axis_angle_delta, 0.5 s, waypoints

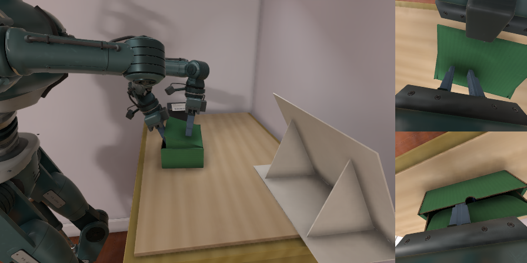R 434 62 860, 38 -4 -92, 23 97 6, 0. L 506 29 899, -18 -10 -98, 22 97 -14, 30. Base. Camera 321 -760 1237, 24 89 -39, 96 -27 0

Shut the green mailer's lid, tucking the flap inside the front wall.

right position: -2.0 0.5 2.9; rotation: -0.34 -0.88 -0.33 0.1; gripper: 0.0
left position: -0.1 0.2 -0.8; rotation: -0.99 0.10 0.13 0.2; gripper: 3.0
base: 0.0 0.0 0.0
